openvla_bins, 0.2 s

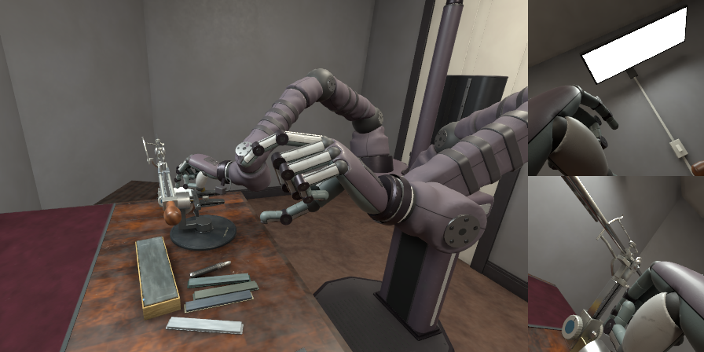R -253 27 847, -72 52 46, -60 -80 -3, 0, tips 22 46 89, 16 43 141, 6 35 80, -9 32 71, -22 31 63. L -4 17 367, -96 28 7, 28 86 42, 45, tips 15 1 140, 15 -84 140, 7 -35 80, -9 -32 70, -22 -32 63. Camera 500, 4 -94 -33

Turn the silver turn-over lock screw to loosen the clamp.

128 128 128 128 128 128 0 128 128 128 128 128 128 128 128 128 128 128 128 128 128 128 128 128 128 128 128 128 101 128 128 128 128 128 128 128 128 128 128 128 128 128 128 128
